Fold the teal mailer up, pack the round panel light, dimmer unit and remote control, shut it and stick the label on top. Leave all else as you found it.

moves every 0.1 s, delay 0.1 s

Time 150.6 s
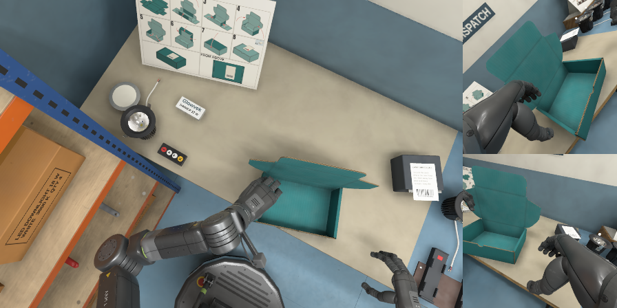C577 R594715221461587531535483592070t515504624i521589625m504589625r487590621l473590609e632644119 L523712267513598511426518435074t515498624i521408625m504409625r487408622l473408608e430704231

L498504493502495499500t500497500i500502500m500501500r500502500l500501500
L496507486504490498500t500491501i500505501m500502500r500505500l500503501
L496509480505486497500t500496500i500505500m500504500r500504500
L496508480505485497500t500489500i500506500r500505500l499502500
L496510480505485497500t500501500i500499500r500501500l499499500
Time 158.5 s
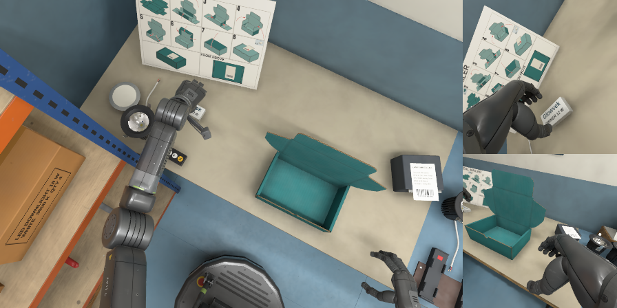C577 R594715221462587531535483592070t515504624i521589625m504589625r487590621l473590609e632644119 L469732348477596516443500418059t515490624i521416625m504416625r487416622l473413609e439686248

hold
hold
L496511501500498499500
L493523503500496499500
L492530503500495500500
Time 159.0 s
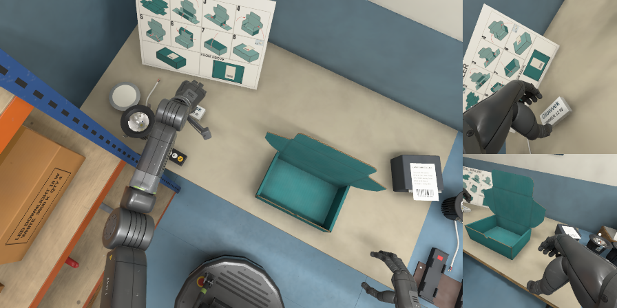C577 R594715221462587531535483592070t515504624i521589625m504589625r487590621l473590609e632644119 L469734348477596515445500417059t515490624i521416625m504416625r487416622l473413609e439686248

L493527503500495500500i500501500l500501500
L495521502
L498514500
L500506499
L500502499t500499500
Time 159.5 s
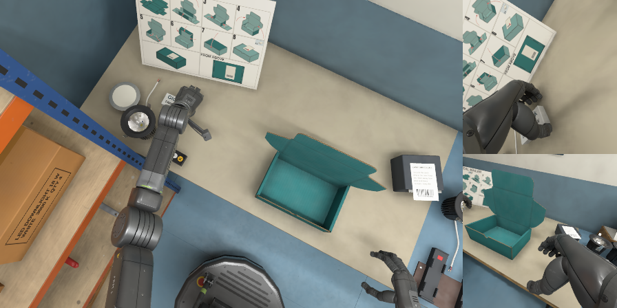C577 R594715221462587531535483592070t515504624i521589625m504589625r487590621l473590609e632644119 L466746349476596514449500414059t515490624i521417625m504416625r487416622l473414609e444687248

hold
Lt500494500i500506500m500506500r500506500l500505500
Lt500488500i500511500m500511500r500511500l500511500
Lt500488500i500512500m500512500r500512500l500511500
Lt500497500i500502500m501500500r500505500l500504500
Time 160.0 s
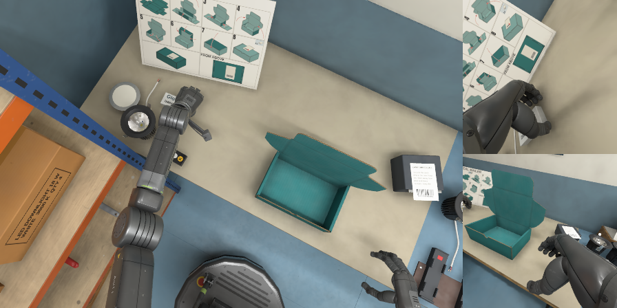C577 R594715221461587531535483592070t515504624i521589625m504589625r487590621l473590609e632644119 L467746349477596514449500414045t515483624i521423625m504424626r487423622l473422609e444687248

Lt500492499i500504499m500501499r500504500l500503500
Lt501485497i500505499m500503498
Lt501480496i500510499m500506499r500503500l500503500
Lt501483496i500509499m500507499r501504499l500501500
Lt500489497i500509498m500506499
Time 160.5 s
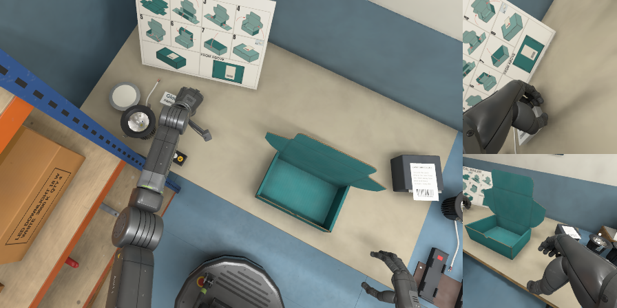C577 R594715221461587531535483592070t515504624i521589625m504589625r487590621l473590609e632644119 L467746349476596514449500414020t516465621i520432624m504428624r487429622l473427609e444687248

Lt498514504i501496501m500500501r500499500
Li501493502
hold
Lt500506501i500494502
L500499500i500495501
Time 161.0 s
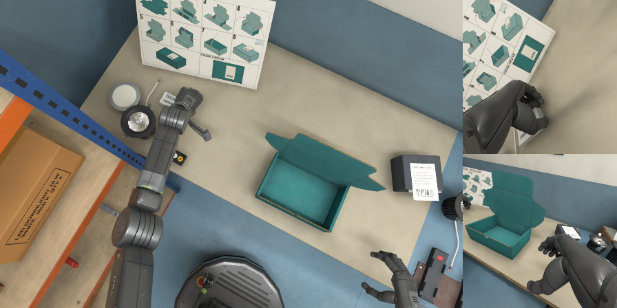C577 R594715221462587531535483592070t515504624i521589625m504589625r487590621l473590609e632644119 L466746349476596514449500414030t515476625i521432625m504429625r487429622l473427609e444687248

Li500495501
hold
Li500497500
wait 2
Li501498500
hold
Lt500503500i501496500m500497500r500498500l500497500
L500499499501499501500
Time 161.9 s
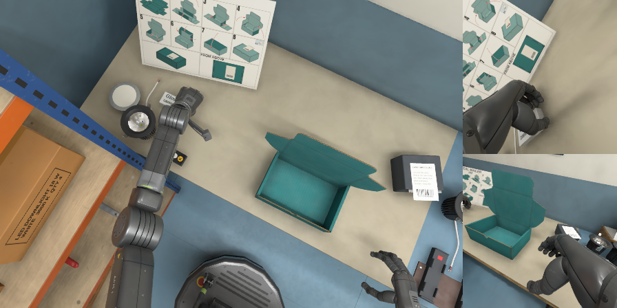C577 R594715221461587531535483592070t515504624i521589625m504589625r487590621l473590609e632644119 L467746349476596514449500414033t515476625i521428625m504429625r487429622l473427609e444687249

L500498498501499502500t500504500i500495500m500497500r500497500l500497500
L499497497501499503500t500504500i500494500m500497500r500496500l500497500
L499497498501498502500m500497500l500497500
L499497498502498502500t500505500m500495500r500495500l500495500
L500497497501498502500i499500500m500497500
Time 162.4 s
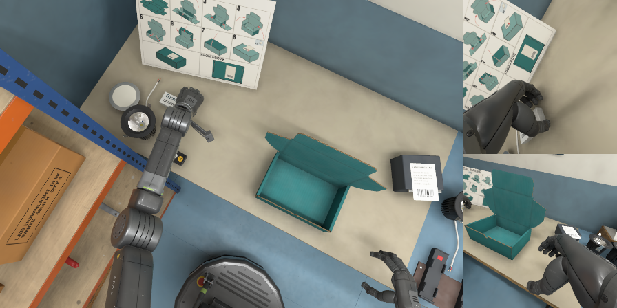C577 R594715221461587531535483592070t515504624i521589625m504589625r487590621l473590609e632644119 L467745349473595515451500413043t515481625i522421625m504425625r487424622l473422609e444688248

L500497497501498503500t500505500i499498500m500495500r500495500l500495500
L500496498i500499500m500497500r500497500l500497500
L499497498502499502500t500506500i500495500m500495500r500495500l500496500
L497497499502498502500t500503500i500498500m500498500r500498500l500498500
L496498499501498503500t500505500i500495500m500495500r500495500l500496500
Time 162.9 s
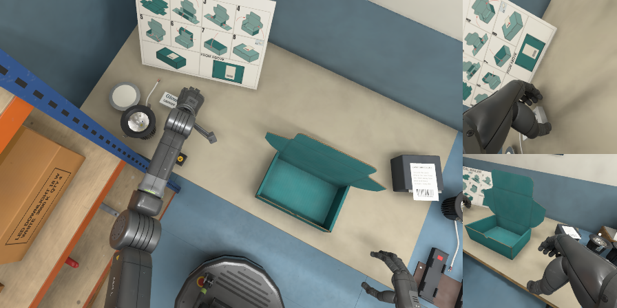C577 R594715221461587531535483592070t515504624i521589625m504589625r487590621l473590609e632644119 L466744348469594517453500412056t515488625i521418625m504418625r487417622l473415609e442689247

L493498501l500496500
L487499505l500498500
L480500509501500500500t501501500i500499500m500499500r500500499
L480500509
L483501507i500501500r500502500l500502500
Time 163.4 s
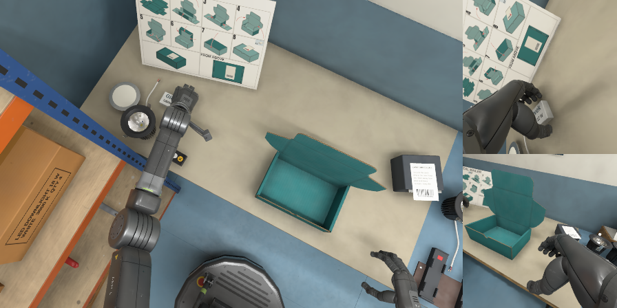C577 R594715221461587531535483592070t515504624i521589625m504589625r487590621l473590609e632644119 L460744351467593517455500411063t515492625i521414625m504414625r487414621l473412609e442688247

L491503503t500493500i500504500m500502500
L497503500t500498500i500502500
Lt500493500i500504500m500503500
Lt500501500i500500501m500501500
Li500499500
Lt500498500i500504500m500504500r500504500l500503500
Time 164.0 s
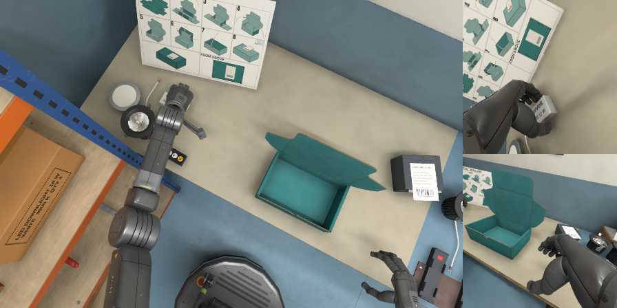C577 R594715221461587531535483592070t515504624i521589625m504589625r487590621l473590609e632644119 L457746352467593517455500411055t515487625i521418626m504417625r487416622l473414609e443687248

Lt500492500i500509500m500509500r500509500l500509500
Lt500489500i500512500m500512500r500512500l500511500
Lt500498500i500501500m500501500r500506500l500506500
Lt500490498i500505499m500502499r500506500l500505500
Lt501479495i500510498m500504498
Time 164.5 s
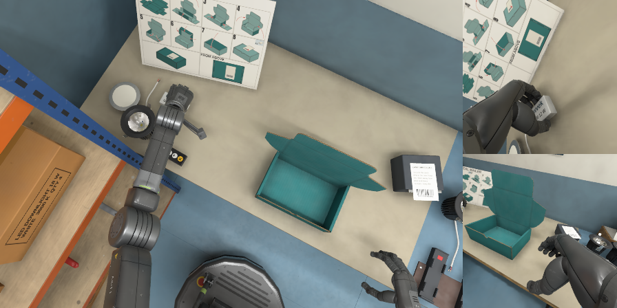C577 R594715221461587531535483592070t515504624i521589625m504589625r487590621l473590609e632644119 L457746352467593517455500411043t515482625i521425626m504424626r487426622l473424610e443687248

Lt502471492i500515497m500508498
Lt502474492i500516496m501508498r501505499
Lt501474492i500518496m501510498r501506498l500502500
Lt501475493i500517496
Lt500482496i500513498m500507499r500503499
Lr500501500
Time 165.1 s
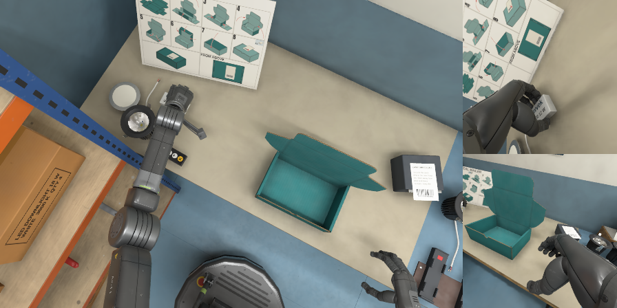C577 R594715221461587531535483592070t515504624i521589625m504589625r487590621l473590609e632644119 L457746352467593517455500411038t516478624i521425625m504425625r488429621l473428610e443687248

Lt500482496i500512498
Lt500483496i500511498
L499493499
L500484499t500481496i500512498
L508475494t500483496i499511498
L519471487
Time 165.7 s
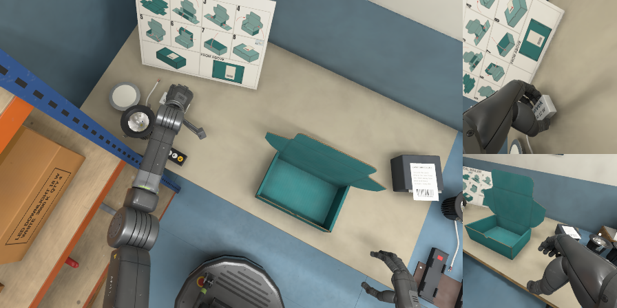C577 R594716221461587531535483592070t515504624i521589625m504589625r487590621l473590609e632644119 L457744352467593517455500411039t516479624i521425625m504425625r488429621l473428610e441687248

L524475484t501481495i499512497
L521480486t501478494i500514497m500508498
L513489490t501475493i500515497r500502500
Lt501473492i500516496m500509497
hold
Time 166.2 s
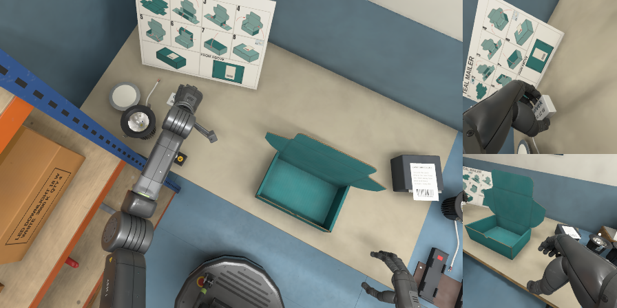C577 R594715221461587531535483592070t515504624i521589625m504589625r487590621l473590609e632644119 L466733346467593517455500411038t516479624i521425625m504425625r488429621l473428610e438689246

hold
Lt501474493i500516497r500503500
hold
hold
L499498500t501476494i499514497m501508498
Lt501478494
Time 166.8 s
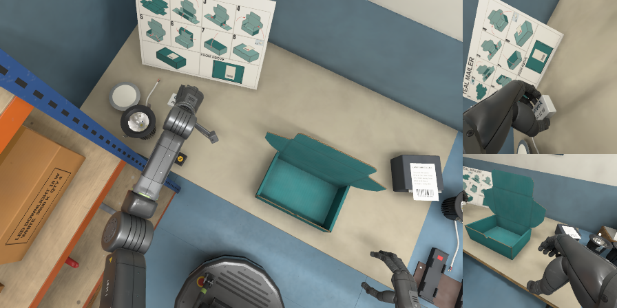C577 R594715221462587531535483592070t515504624i521589625m504589625r487590621l473590609e632644119 L466733346467593517455500411038t516479624i521426625m504425625r487430622l473428610e438690246

Li499513497
Lt501479495m500507498
L500498499t500478495m500508498
hold
L502497496t500477494
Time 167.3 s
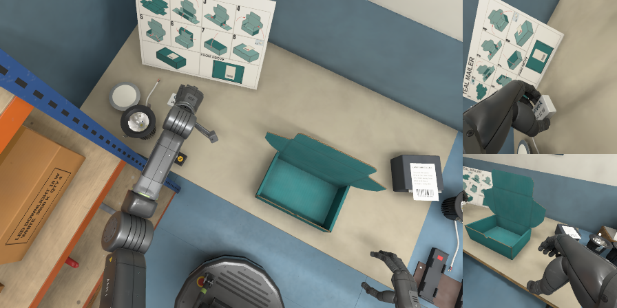C577 R594715221462587531535483592070t515504624i521589625m504589625r487590621l473590609e632644119 L466733346467593517455500411039t516479624i520426625m504426625r487430622l473428610e438689246

L510494489
L520490479
L530485469
L537483463500499500500
L540482461
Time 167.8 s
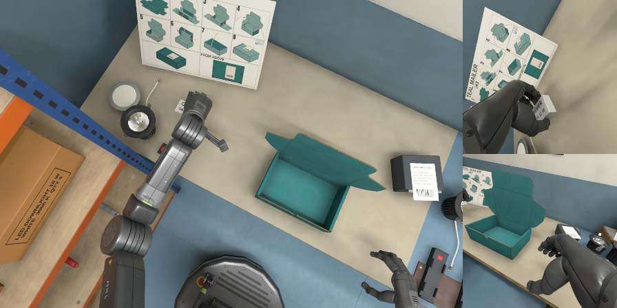C577 R594715221462587531535483592070t515504624i521589625m504589625r487590621l473590609e632644119 L475729337467593517455501411038t516479624i520426625m504426625r487430622l473428610e436693243

L541483459
L540484459
L540487458e514508496
L540488458499499500500e517507497
L539490457
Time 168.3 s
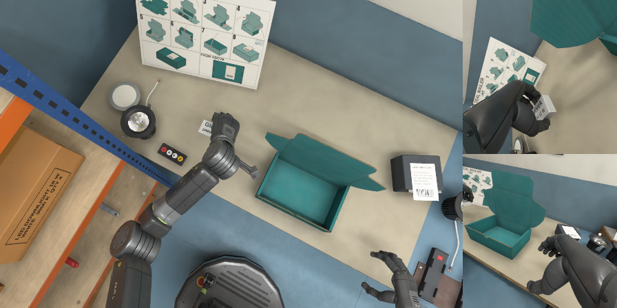C577 R594715221461587531535483592070t515504624i521589625m504589625r487590621l473590609e632644119 L493723319467593517455501410038t516479624i520426625m504426625r487430622l473428610e441698240

L540491457
L540493458
L542494460
L544495463
L547496466
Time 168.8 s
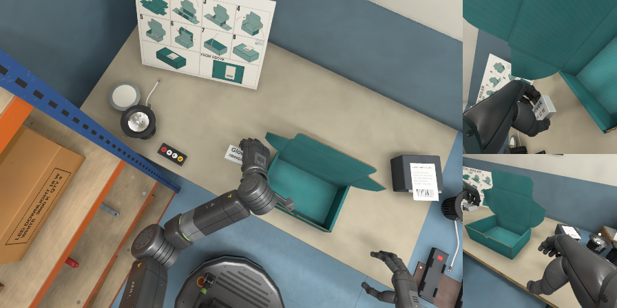C577 R594715221461587531535483592070t515504624i521589625m504589625r487590621l473590609e632644119 L516719296467593517456500410038t516479624i520426625m504426625r487430622l473428610e452702237

L548498470500501501500
L551499472
L551499474500501500500e543494494
L552499474e543492492
L551503475e542491489
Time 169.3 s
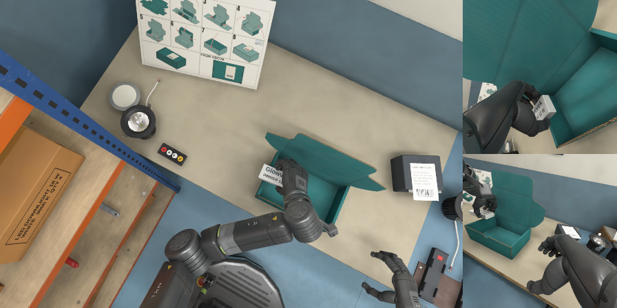C577 R594716221461587531535483592070t515504624i521589625m504589625r487590621l473590609e632644119 L538718283466593517455500410038t516479624i520426625m504426625r487430622l473428610e473702234

L547512478e537491489
L539524484500501500500e524490496
L523539494e509493501
L510547502e501500499
L502546505e498506495
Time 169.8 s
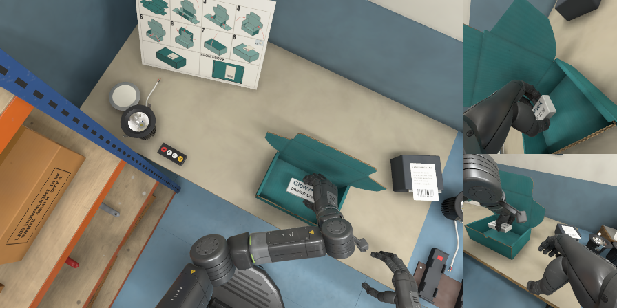C577 R594716221461587531535483592070t515504624i521589625m504589625r487590621l473590609e632644119 L560730274465592517455500411038t516479624i520426625m504426625r487430622l473428610e488698231

L500536504e499507494
L499523502e499503497
L499515500500500499500e499501499
L499507500e499500501
L498502500e499500501
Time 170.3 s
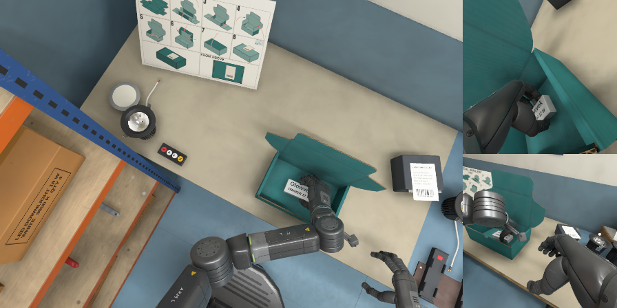C577 R594715221461587531535483592070t515504624i521589625m504589625r487590621l473590609e632644119 L561744275466593517455500411039t516479624i520426625m504426625r487430621l473428610e488699229

hold
hold
Lt499479495i500511498m500507498
Lt500491498i500505499m500503499r500501500
Lt500501500i500499500m500499500r500499500
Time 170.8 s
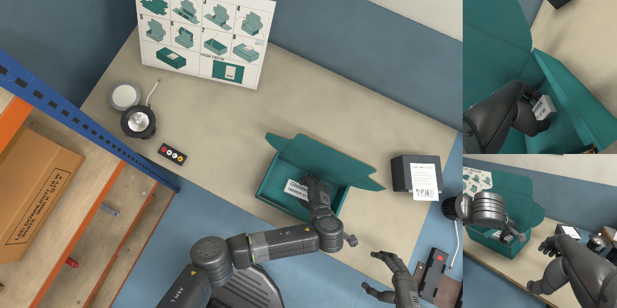C577 R594715221461587531535483592070t515504624i521589625m504589625r487590621l473590609e632644119 L561745275466593517455500411039t516479624i521426625m504426625r487430621l473428610e488699229

Lt500501500l500499500
Lt500501500i500498500m500498500r500498500l500498500
Lt500501500i500498500m500498500r500497500l500496500
Lt500503500i500496500m500496500r500494500l500495500
Lt499510500i500492500m500492500r500489501l500490500
